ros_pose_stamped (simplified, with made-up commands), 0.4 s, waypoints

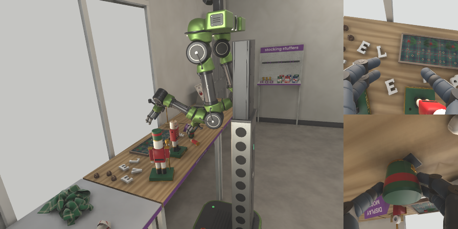R 352 -239 893, 46 -17 -87, 35 94 0, 50, tips 0 -33 145, 12 33 146, -12 34 146. L 454 187 1145, 57 0 -82, 0 -100 0, 65, tips 0 42 145, 12 -41 147, -12 -41 147. Base. Camera -322 1340 1597, 45 -84 -30, -89 -45 -9
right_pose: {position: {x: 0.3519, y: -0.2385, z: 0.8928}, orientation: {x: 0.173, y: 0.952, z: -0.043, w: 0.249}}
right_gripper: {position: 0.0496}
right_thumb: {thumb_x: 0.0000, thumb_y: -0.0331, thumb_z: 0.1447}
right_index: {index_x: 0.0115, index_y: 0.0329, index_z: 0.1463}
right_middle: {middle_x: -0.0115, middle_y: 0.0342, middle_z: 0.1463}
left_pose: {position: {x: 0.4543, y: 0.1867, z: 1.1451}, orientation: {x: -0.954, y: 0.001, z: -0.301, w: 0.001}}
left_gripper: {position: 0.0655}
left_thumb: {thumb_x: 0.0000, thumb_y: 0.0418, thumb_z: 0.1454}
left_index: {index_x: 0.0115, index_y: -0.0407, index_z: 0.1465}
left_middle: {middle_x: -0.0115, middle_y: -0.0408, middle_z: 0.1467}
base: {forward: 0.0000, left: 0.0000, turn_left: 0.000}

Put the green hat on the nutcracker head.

right_pose: {position: {x: 0.3535, y: -0.2306, z: 0.9312}, orientation: {x: 0.143, y: 0.958, z: -0.037, w: 0.245}}
right_gripper: {position: 0.0350}
right_thumb: {thumb_x: 0.0000, thumb_y: -0.0223, thumb_z: 0.1428}
right_index: {index_x: 0.0115, index_y: 0.0233, index_z: 0.1451}
right_middle: {middle_x: -0.0115, middle_y: 0.0233, middle_z: 0.1444}
left_pose: {position: {x: 0.4542, y: 0.1868, z: 1.1451}, orientation: {x: -0.954, y: 0.001, z: -0.301, w: 0.001}}
left_gripper: {position: 0.0661}
left_thumb: {thumb_x: 0.0000, thumb_y: 0.0417, thumb_z: 0.1453}
left_index: {index_x: 0.0115, index_y: -0.0404, index_z: 0.1465}
left_middle: {middle_x: -0.0115, middle_y: -0.0406, middle_z: 0.1468}
base: {forward: 0.0000, left: -0.0001, turn_left: 0.000}
